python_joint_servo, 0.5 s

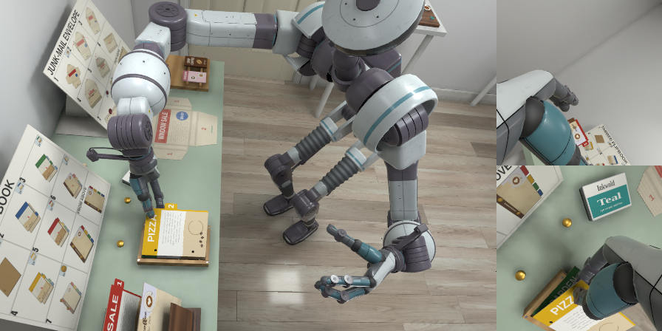R joints 127 28 -89 87 -75 80 -10, 805 63 884, 15 78 -61, -37 -53 -76, 0, tips 26 66 146, 30 80 156, 5 85 158. L joints 17 23 50 142 81 -44 62, 515 419 1033, 65 -76 8, -75 -65 -13, 119, tips 21 13 152, 30 -130 154, 6 -130 154. Torso joints 283. Base. Camera 928 509 1773, -41 -42 -81, -84 52 15
right.servo_j([2.221, 0.481, -1.552, 1.515, -1.302, 1.391, -0.170])
right.gripper.move(0.000)
right.move_thumb(0.026, 0.066, 0.146)
right.move_index(0.030, 0.080, 0.156)
right.move_middle(0.005, 0.085, 0.158)
left.servo_j([0.301, 0.394, 0.879, 2.471, 1.412, -0.768, 1.091])
left.gripper.move(0.119)
left.move_thumb(0.021, 0.013, 0.152)
left.move_index(0.030, -0.130, 0.154)
left.move_middle(0.006, -0.130, 0.154)
torso.move(0.283)
base.move(0.000, 0.000, 0.000)

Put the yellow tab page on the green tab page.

right.servo_j([2.208, 0.483, -1.557, 1.517, -1.314, 1.377, -0.172])
right.move_thumb(0.029, 0.071, 0.144)
right.move_index(0.030, 0.074, 0.155)
right.move_middle(0.005, 0.084, 0.157)
